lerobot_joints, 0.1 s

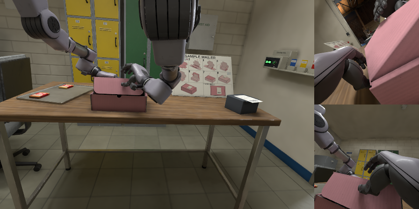R joints -29 7 91 132 -59 -111, 273 -56 962, 47 79 -39, 52 12 85, 46, tips 16 15 124, 23 76 125, 5 76 125, -13 77 121, -34 76 110. L joints 14 -3 60 61 -77 -93, 419 41 848, -5 -44 -90, -19 89 -42, 40, tips 15 -19 124, 23 -74 125, 5 -74 125, -13 -74 122, -34 -75 110. Torso joints 650. Base. Camera -428 -295 1097, 94 11 -33, 14 -99 6
{"right_j1.pos": -28.8, "right_j2.pos": 7.0, "right_j3.pos": 91.4, "right_j4.pos": 131.9, "right_j5.pos": -58.8, "right_j6.pos": -110.8, "right_grip.pos": 48, "right_thumb_x.pos": 16.1, "right_thumb_y.pos": 15.0, "right_thumb_z.pos": 124.3, "right_index_x.pos": 23.1, "right_index_y.pos": 75.8, "right_index_z.pos": 125.5, "right_middle_x.pos": 5.0, "right_middle_y.pos": 75.7, "right_middle_z.pos": 125.2, "right_ring_x.pos": -13.4, "right_ring_y.pos": 76.5, "right_ring_z.pos": 121.5, "right_little_x.pos": -34.2, "right_little_y.pos": 76.3, "right_little_z.pos": 109.6, "left_j1.pos": 13.7, "left_j2.pos": -3.3, "left_j3.pos": 60.3, "left_j4.pos": 61.1, "left_j5.pos": -77.0, "left_j6.pos": -93.0, "left_grip.pos": 42, "left_thumb_x.pos": 15.3, "left_thumb_y.pos": -19.3, "left_thumb_z.pos": 124.2, "left_index_x.pos": 23.0, "left_index_y.pos": -74.4, "left_index_z.pos": 125.5, "left_middle_x.pos": 5.0, "left_middle_y.pos": -74.2, "left_middle_z.pos": 125.4, "left_ring_x.pos": -13.2, "left_ring_y.pos": -74.1, "left_ring_z.pos": 121.9, "left_little_x.pos": -33.9, "left_little_y.pos": -74.8, "left_little_z.pos": 109.6, "t1.pos": 650.0, "forward.pos": 0.0, "left.pos": 0.0, "turn_left.pos": 0.0}

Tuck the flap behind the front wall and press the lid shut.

{"right_j1.pos": -27.1, "right_j2.pos": 6.6, "right_j3.pos": 89.3, "right_j4.pos": 131.7, "right_j5.pos": -59.3, "right_j6.pos": -111.2, "right_grip.pos": 49, "right_thumb_x.pos": 14.0, "right_thumb_y.pos": 13.3, "right_thumb_z.pos": 124.4, "right_index_x.pos": 23.6, "right_index_y.pos": 76.0, "right_index_z.pos": 125.5, "right_middle_x.pos": 5.0, "right_middle_y.pos": 75.4, "right_middle_z.pos": 125.3, "right_ring_x.pos": -13.8, "right_ring_y.pos": 76.3, "right_ring_z.pos": 121.4, "right_little_x.pos": -34.0, "right_little_y.pos": 76.2, "right_little_z.pos": 109.6, "left_j1.pos": 13.7, "left_j2.pos": -3.3, "left_j3.pos": 60.3, "left_j4.pos": 61.1, "left_j5.pos": -77.0, "left_j6.pos": -93.0, "left_grip.pos": 42, "left_thumb_x.pos": 15.4, "left_thumb_y.pos": -19.2, "left_thumb_z.pos": 124.2, "left_index_x.pos": 22.7, "left_index_y.pos": -74.6, "left_index_z.pos": 125.5, "left_middle_x.pos": 5.0, "left_middle_y.pos": -74.2, "left_middle_z.pos": 125.4, "left_ring_x.pos": -12.8, "left_ring_y.pos": -74.2, "left_ring_z.pos": 121.8, "left_little_x.pos": -33.6, "left_little_y.pos": -75.0, "left_little_z.pos": 109.6, "t1.pos": 650.0, "forward.pos": 0.0, "left.pos": -0.2, "turn_left.pos": 0.0}
